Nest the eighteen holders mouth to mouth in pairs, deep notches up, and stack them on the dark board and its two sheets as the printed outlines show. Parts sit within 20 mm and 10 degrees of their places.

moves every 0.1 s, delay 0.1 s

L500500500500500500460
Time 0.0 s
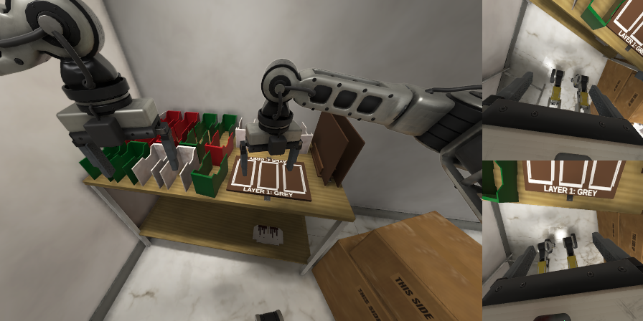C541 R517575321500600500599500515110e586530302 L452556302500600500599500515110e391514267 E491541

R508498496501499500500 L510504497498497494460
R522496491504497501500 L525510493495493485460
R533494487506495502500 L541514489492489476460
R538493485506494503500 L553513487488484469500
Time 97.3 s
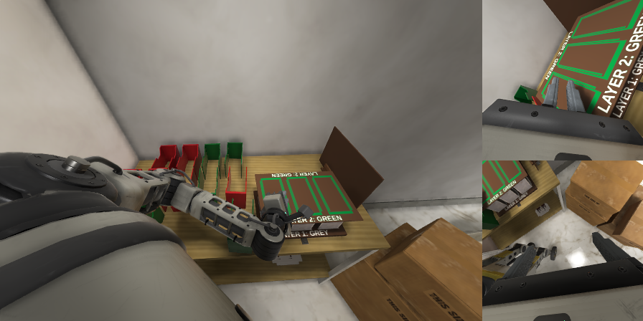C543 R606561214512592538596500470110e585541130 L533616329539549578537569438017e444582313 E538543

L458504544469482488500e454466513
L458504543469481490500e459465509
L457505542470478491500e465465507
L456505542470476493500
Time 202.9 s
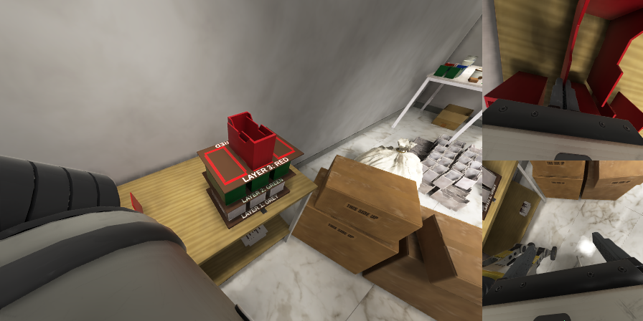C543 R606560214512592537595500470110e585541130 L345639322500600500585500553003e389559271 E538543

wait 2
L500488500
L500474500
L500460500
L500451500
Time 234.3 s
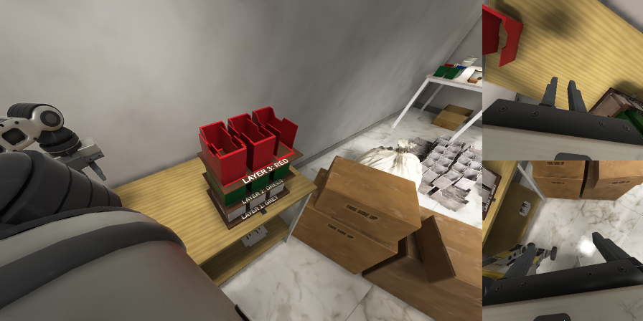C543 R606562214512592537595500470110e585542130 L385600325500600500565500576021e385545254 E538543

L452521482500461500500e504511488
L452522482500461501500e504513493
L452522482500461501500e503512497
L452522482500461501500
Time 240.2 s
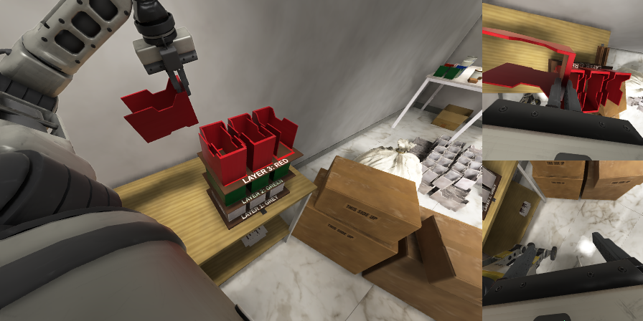C543 R606562214512592537595500470110e585542130 L466541355506596528592484536008e407527315 E538543

L565494503500534509500e550481529
L562496500496536508500
L559496498493537507500e549481517
L558498497492537506500e549476511
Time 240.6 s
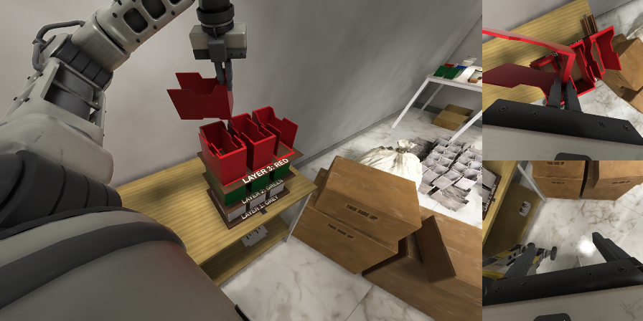C543 R606562214512592537595500470110e585542130 L494538356506597523599497485008e429519328 E538543

L557497497492537506500e553475507
L555497496492537507500e557479503
L553499496493535507500e560482499
L547502497495527505500e553490496
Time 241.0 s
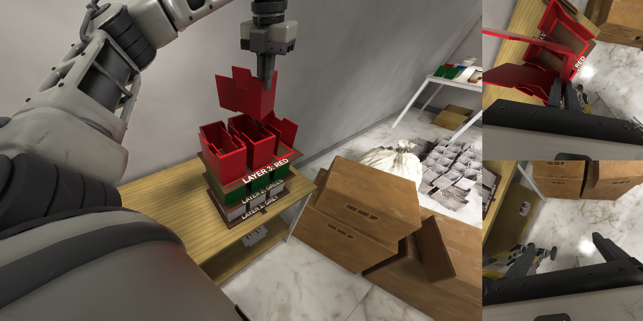C543 R606562214512592537595500470110e585542130 L521537355504600505571501430008e459507331 E538543

L537506498497518503500e542496495
L522510500499509501500
L510509501500503500500
L503507501
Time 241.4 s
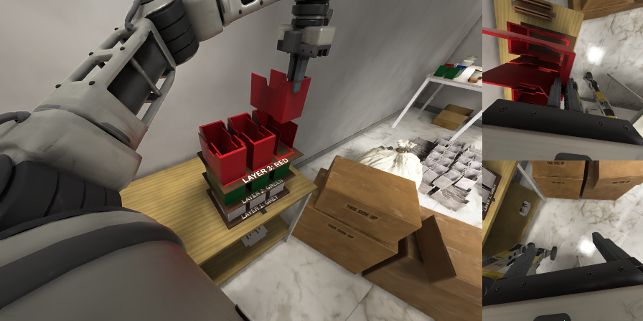C543 R606562214512592537595500470110e585542130 L535539354500600500553500415008e470506330 E538543

hold
hold
hold
hold
hold
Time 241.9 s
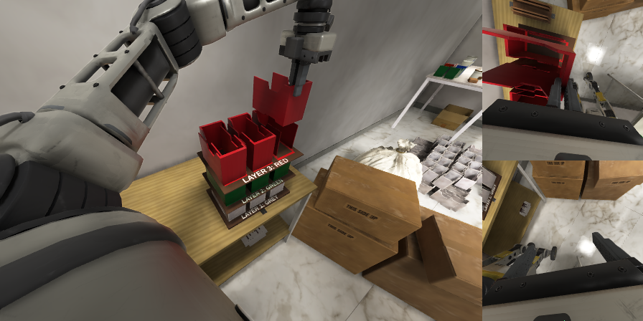C543 R606562214512592537595500470110e585542130 L536541354500600500553500415008e471507330 E538543

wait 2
L501501499
L503504499501499501500
L503515499
L501526500500500501500
L499535501
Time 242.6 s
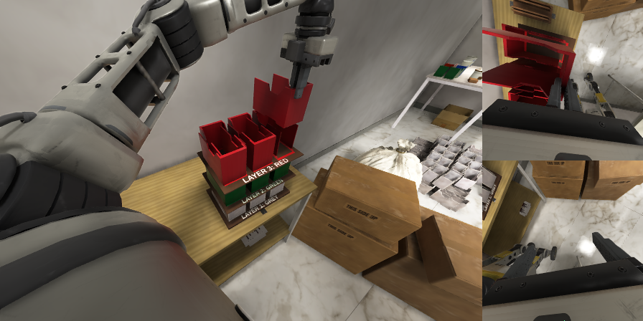C543 R606562214512592537595500470110e585542130 L537546354499600501554501416008e471510331 E538543

L499538500
L500539499e494515505
L500539500e495514504
L500537500
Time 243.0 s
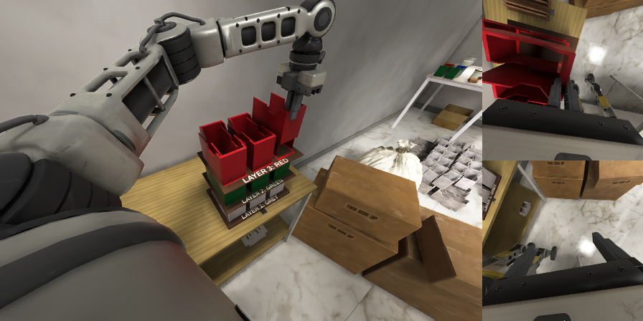C543 R606562214512592537595500470110e585542130 L536563354499600500553501415008e468517333 E538543

L500533500
L500522500
L500513500
L500506500
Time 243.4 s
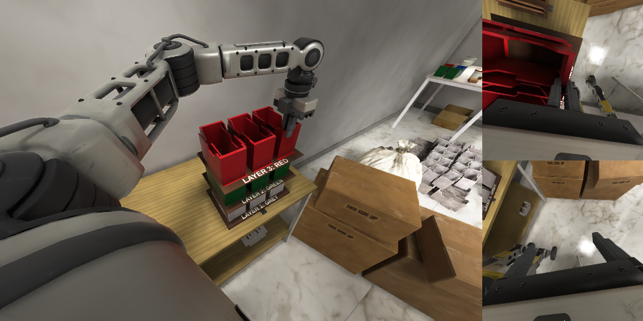C543 R606562214512592537595500470110e585542130 L536574354499600500554501416008e467522334 E538543

L500503500500500500511
hold
hold
hold
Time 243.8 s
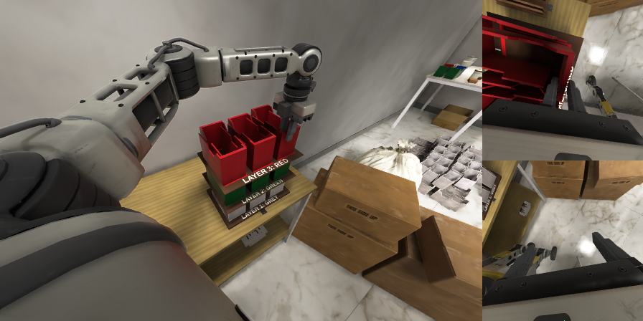C543 R606562214512592537595500470110e585542130 L536576354499600500554501416019e467523334 E538543

L500500500
hold
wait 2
L500492500
L500483500
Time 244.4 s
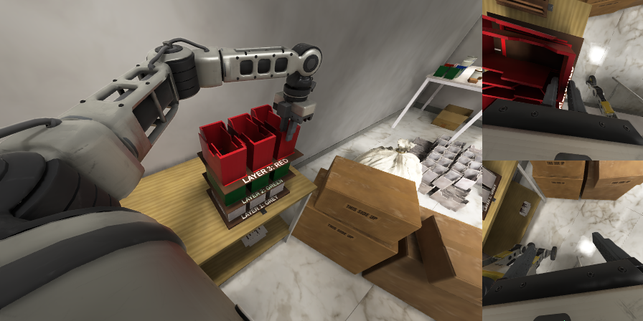C543 R606562214512592537595500470110e585542130 L536575354499600500554501416019e467523334 E538543

L500475500
L497472499500500500540
L482475497500500500540e481486499
L464481495500500500540
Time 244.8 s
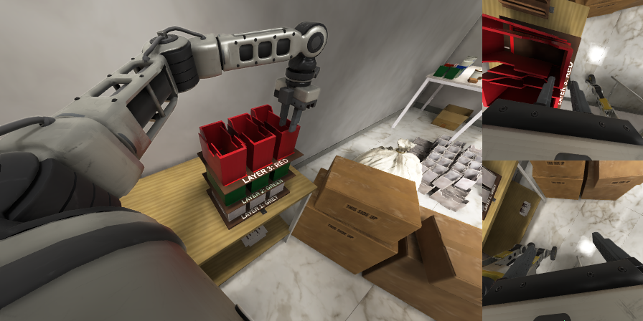C543 R606562214512592537595500470110e585542130 L535565354499600500553501415047e467519334 E538543

L452489494500500500521
L448496494
L447500494
L447501493
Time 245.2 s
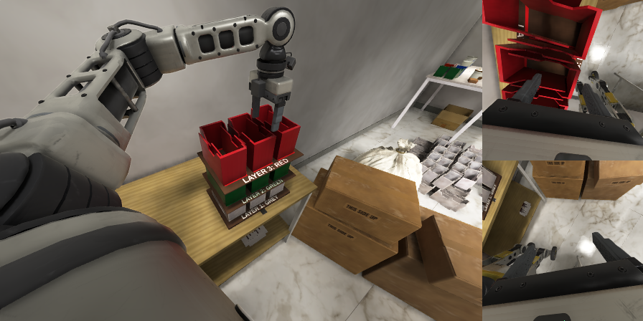C543 R606562214511592537596500470110e585542130 L512561351499600501553501416080e443518333 E538543

L447500493
L446500493
L446500493499500500500
L447500493
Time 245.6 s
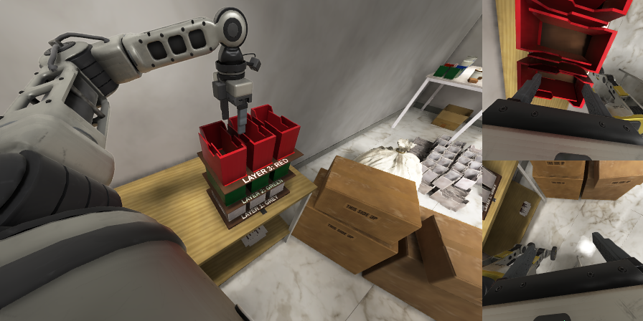C543 R606562214511592537596500470110e585542130 L491562348500600501553501415080e427521328 E538543

L447500493
L448500493
L449500493
L451500494500500500500
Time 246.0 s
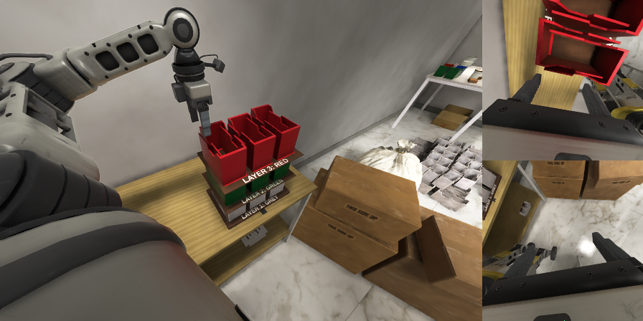C543 R606562214511592537596500470110e585542130 L469562345500600500553500415080e408527317 E538543

L460501495
L471501496
L485500498
hold
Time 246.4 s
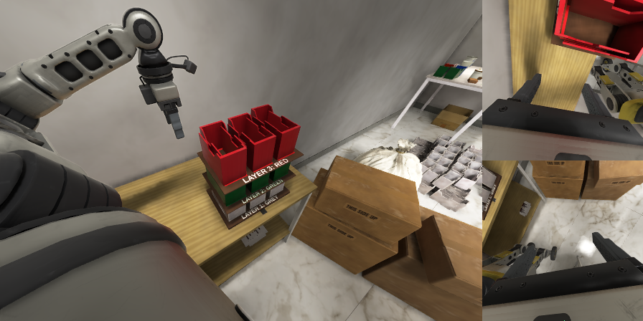C543 R606562214512592537595500470110e585542130 L453562343500600500553500415080e397532304 E538543

hold
hold
hold
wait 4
L513500510501500499500
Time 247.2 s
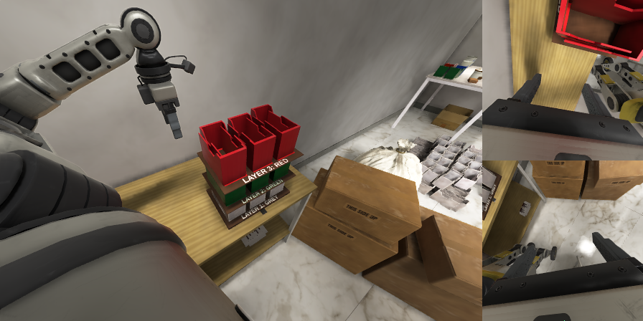C543 R606562214512592537595500470110e585542130 L453562343500600500553500415080e397532304 E538543

L526499521502500497500
L535498529502501496500
L539498533503501495500
L542497534503501495500e529487526
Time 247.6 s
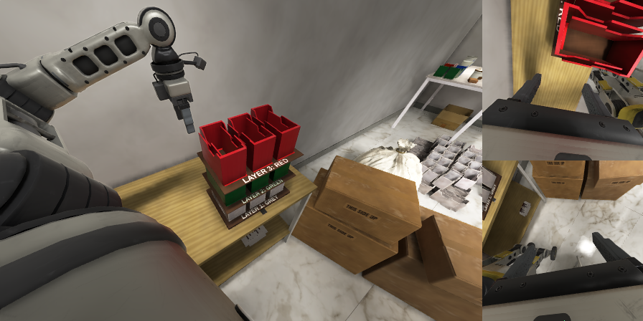C543 R606562214512592537595500470110e585542130 L464561353505600503553500415080e406528315 E538543

L543497535503500495500e530486524
L543496535504500494500
L542497535504501494500
L542497535504501495500
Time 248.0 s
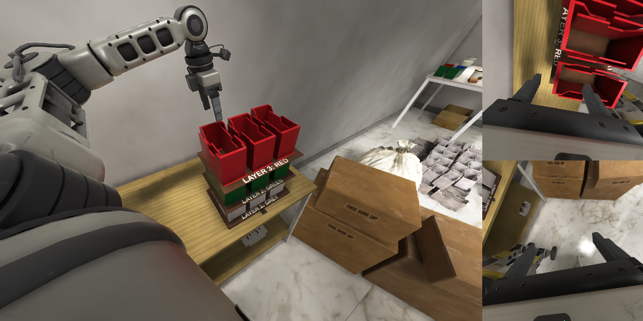C543 R606562214512592537595500470110e585542130 L483560367512599507552499415080e420523325 E538543

L542497535504501495500
L542497535504500494500
L542497535504500494500e542493514
L542498535504501495500e545493511
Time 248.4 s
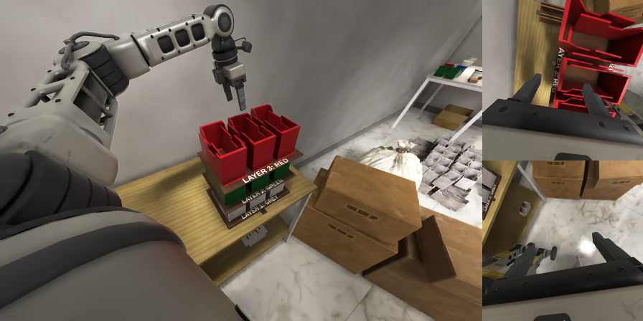C543 R606562214512592537595500470110e585542130 L498559380519598511552499414080e433521331 E538543

L541498534504501495460e548496509
L536503530503500496460e546500506
L529507524502500497460
L518509515502500498476
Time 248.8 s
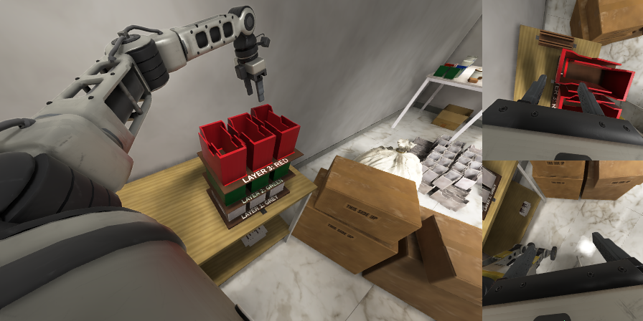C543 R606562214512592537595500470110e585542130 L516559394525596514551499414046e454520334 E538543

L508509507
L502505503
L500503501500500500500
hold
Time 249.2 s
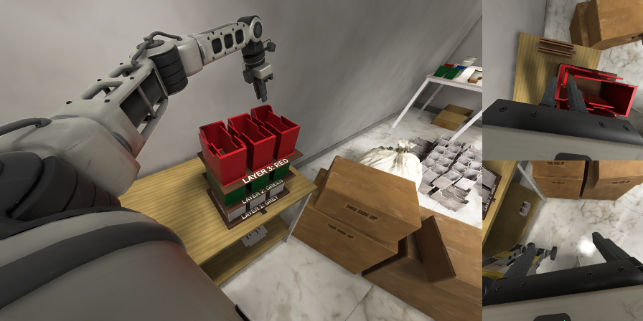C543 R606562214512592537595500470110e585542130 L521563399527595516551500414022e461521335 E538543

hold
hold
L499510501
L499520501
